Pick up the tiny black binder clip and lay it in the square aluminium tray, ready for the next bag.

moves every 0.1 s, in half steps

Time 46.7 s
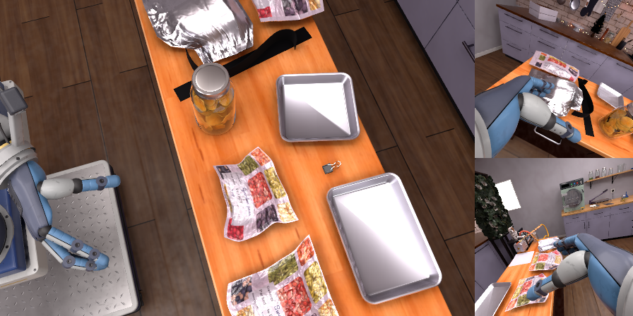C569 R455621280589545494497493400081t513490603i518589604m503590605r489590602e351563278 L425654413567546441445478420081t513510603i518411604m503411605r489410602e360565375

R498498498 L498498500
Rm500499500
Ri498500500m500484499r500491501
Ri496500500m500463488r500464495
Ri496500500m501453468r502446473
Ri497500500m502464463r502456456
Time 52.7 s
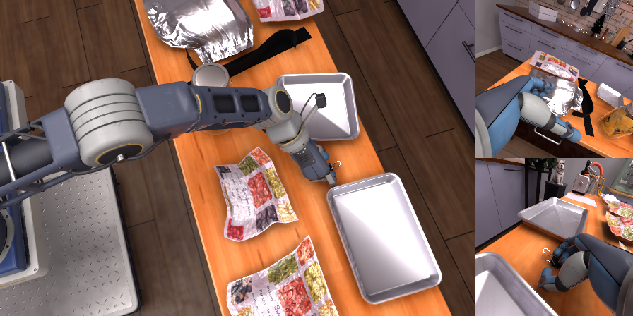C569 R546709328555582516528500404015t514520591i514558592m505536562r492534556e451626315 L425654413567546441445478420081t513510603i518411604m503411605r489410602e360565375

Ri501495500
Rt500502500i501495500
Rt499497500i500495500
R498502498i500495500
Ri500495500
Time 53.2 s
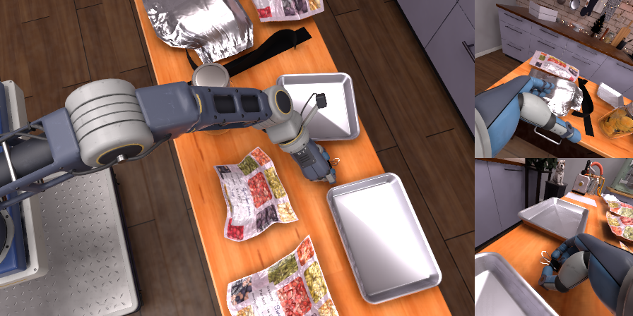C569 R546709328555582516528500404011t514521590i515551592m505536562r492534556e451626315 L425654413567546441445478420081t513510603i518411604m503411605r489410602e360565375

Ri500495500
Ri500497500
Rt500502500i501499499m500500499r500500499
Rt500504499i501499498m500500498r500500497
Ri501498498m500500497
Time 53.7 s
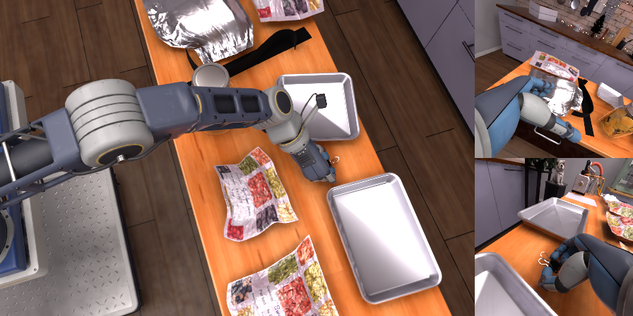C569 R546709328555582516528500404010t515521590i516549591m505536561r492534555e451626315 L425654413567546441445478420081t513510603i518411604m503411605r489410602e360565375

R498500500i500497499m500500497
R498494500t499502500m500500497r500500498
R498484500m500500497r500500498
R498470502t499500500i500497499
R498464502r500501498
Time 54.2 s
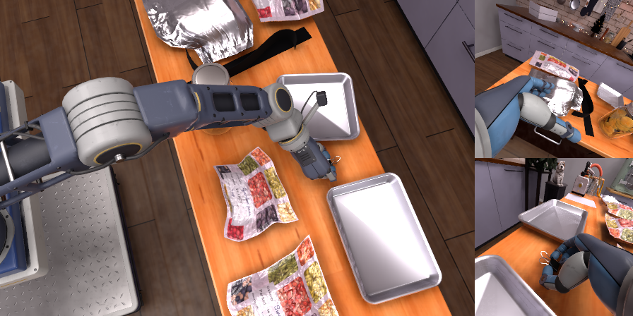C569 R546706328555582516528500404008t514522591i515549592m506536557r492534551e450624314 L425654413567546441445478420081t513510603i518411604m503411605r489410602e360565375

R498460504t500500499r500501499
R498460506
R496474506
hold
R498498500
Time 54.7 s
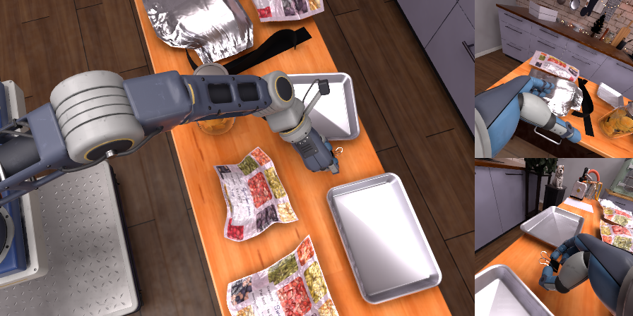C569 R545699329555582516528500404009t514521590i515549592m506536557r492535550e449619314 L425654413567546441445478420081t513510603i518411604m503411605r489410602e360565375

hold
R498496500
R498482510500492500500
R499464522500482500500
R501456532500474500500
R501458540500468500500
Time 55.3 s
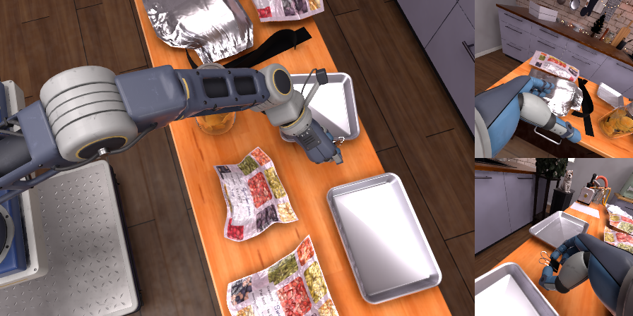C569 R546693334552582522539500408009t514521590i515549592m506536557r492535550e447615313 L425654413567546441445478420081t513510603i518411604m503411605r489410602e360565375

R499464544500464500500
R499472544502464498500
R501480546502464498500
R501484548500464500500
R501490548500464500500
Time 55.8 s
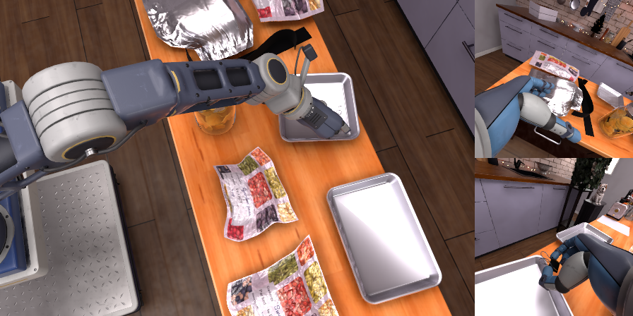C569 R546687346544582537565500424009t514521590i515549592m506536557r492535550e446610311 L425654413567546441445478420081t513510603i518411604m503411605r489410602e360565375

R501500548500464500500
R503516548500464500500
R503528542502466500500
R501546532502468500500
R499554522500472500500
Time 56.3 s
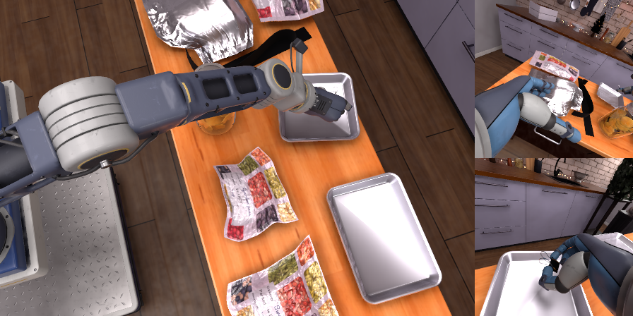C569 R546691359529582549586500450009t514521590i515549592m506536557r492535550e449616309 L425654413567546441445478420081t513510603i518411604m503411605r489410602e360565375

R500556512500482500500
R500548506
R498542504
R498534502
R498524498
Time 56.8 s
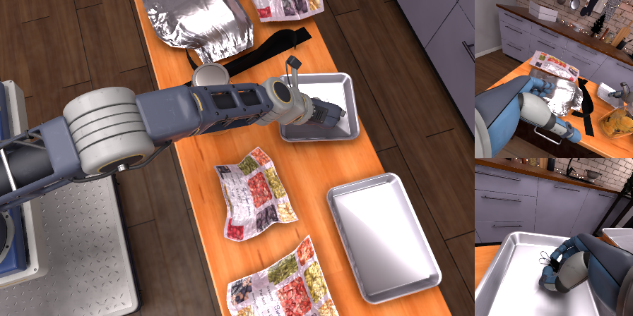C569 R546706362523582552591500459009t514521590i515549592m506536557r492535550e452625311 L425654413567546441445478420081t513510603i518411604m503411605r489410602e360565375

R498514498
R498506500
hold
hold
R498500498i500499500
R498498498t499500500i500500501
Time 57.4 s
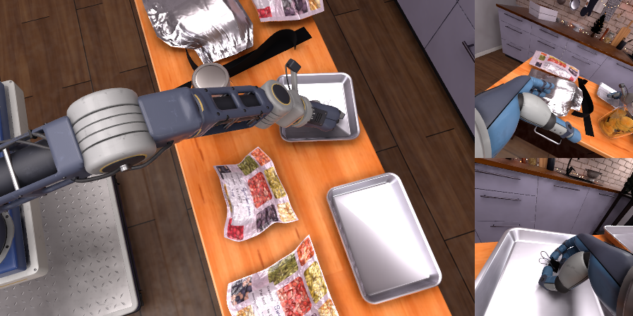C569 R546708362523582552591500459009t514521590i515549592m506536557r492535550e452626312 L425654413567546441445478420081t513510603i518411604m503411605r489410602e360565375

Rt500498500i500502500
R498496498t500495501i500504500
R498486498t499491501i498516499m500500502r500500501
R496472498t498484507i497525502m500500503r500499503
R492456496t499488505i498519503m500500504r500499504
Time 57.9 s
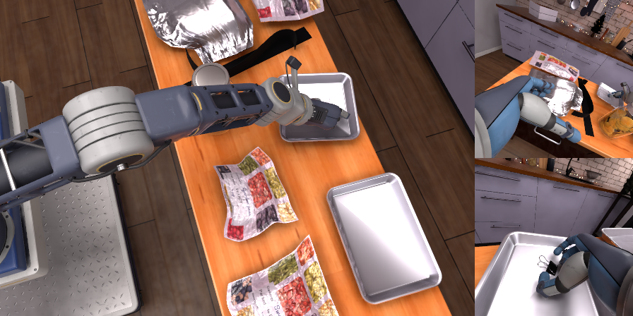C569 R546704362523582552591500459031t513509594i513568593m506536559r492534552e452624311 L425654413567546441445478420081t513510603i518411604m503411605r489410602e360565375

R486444494t499494502m500500504
R476432491i500501501r500500502
R468424487
R462420483r500500501
R458424483
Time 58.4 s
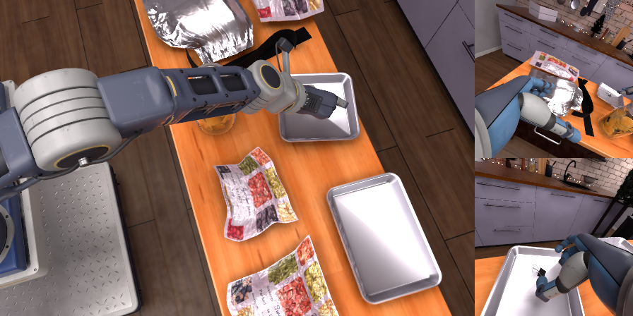C569 R539685359524582552591500459036t512506594i513573595m506536562r492534555e445607307 L425654413567546441445478420081t513510603i518411604m503411605r489410602e360565375

R462436483
R468452487
R480474491
hold
hold
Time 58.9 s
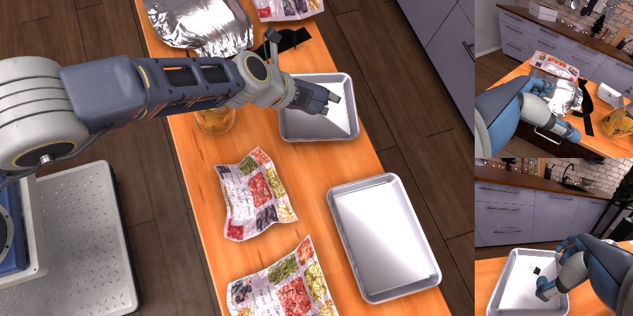C569 R533677356523582552591500459036t512506594i513572595m506536562r492534555e439597304 L425654413567546441445478420081t513510603i518411604m503411605r489410602e360565375

R498498500
hold
hold
hold
hold
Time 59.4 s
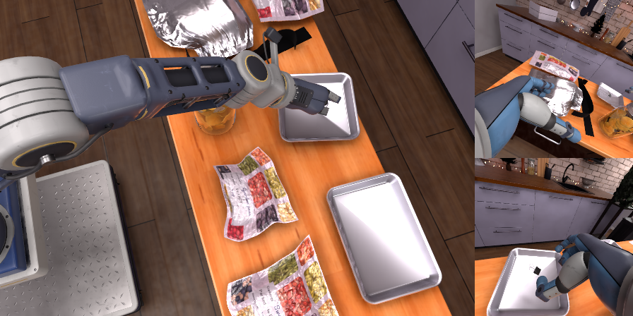C569 R533677357523582552591500459036t512506594i513572595m506536562r492534555e439597304 L425654413567546441445478420081t513510603i518411604m503411605r489410602e360565375

hold
hold
hold
hold
hold
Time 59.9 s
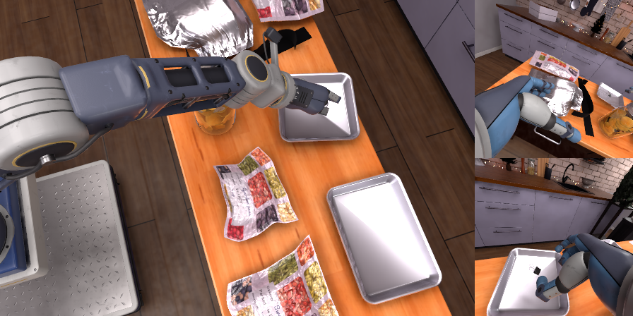C569 R533677357523582552591500459036t512506594i513572595m506536562r492534555e439597304 L425654413567546441445478420081t513510603i518411604m503411605r489410602e360565375

done
